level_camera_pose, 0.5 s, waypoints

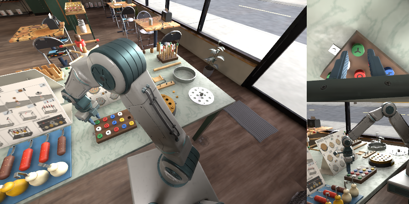R -339 564 328, 0 100 -1, 33 1 94, 35. Camera 628, 0 77 64, 100 0 0
R415641332500600499533501594035

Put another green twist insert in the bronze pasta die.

R415646332500600499533501594035
